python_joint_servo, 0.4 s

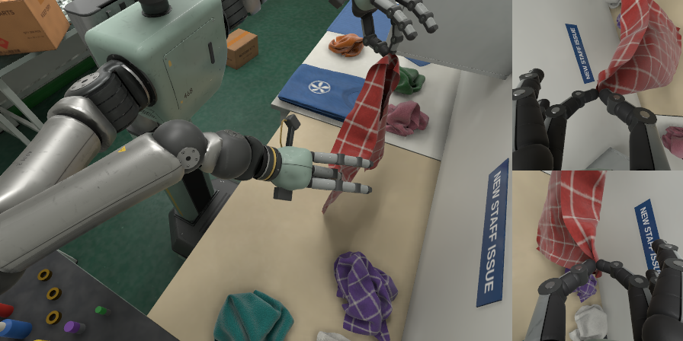R joints 108 68 -90 133 -47 -9 149, 551 -131 1134, 62 55 -56, 71 -11 69, 0, tips 0 -11 144, 23 78 145, 0 5 144, -23 78 145. L joints 123 54 -78 120 -70 5 131, 557 116 1280, 64 -46 -62, -50 37 -78, 0, tips 0 11 144, 23 -77 145, 0 -6 144, -23 -77 145. Torso joints 706. Base. Camera 590 -464 1592, -32 49 -81, 87 49 -4
right.servo_j([1.876, 1.190, -1.574, 2.317, -0.814, -0.155, 2.603])
right.gripper.move(0.000)
right.move_thumb(0.000, -0.011, 0.144)
right.move_index(0.023, 0.078, 0.145)
right.move_middle(0.000, 0.005, 0.144)
right.move_ring(-0.023, 0.078, 0.145)
left.servo_j([2.139, 0.935, -1.364, 2.089, -1.222, 0.092, 2.282])
left.gripper.move(0.000)
left.move_thumb(0.000, 0.011, 0.144)
left.move_index(0.023, -0.077, 0.145)
left.move_middle(0.000, -0.006, 0.144)
left.move_ring(-0.023, -0.077, 0.145)
torso.move(0.706)
base.move(0.000, 0.000, 0.000)

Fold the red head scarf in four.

right.servo_j([2.005, 1.131, -1.513, 2.305, -0.995, -0.020, 2.497])
right.move_thumb(0.000, 0.010, 0.133)
right.move_index(0.023, 0.079, 0.145)
right.move_middle(0.000, -0.022, 0.127)
left.servo_j([2.128, 1.047, -1.364, 2.146, -1.239, 0.178, 2.212])
left.move_thumb(0.000, 0.002, 0.140)
left.move_index(0.023, -0.077, 0.146)
left.move_middle(0.000, 0.005, 0.139)
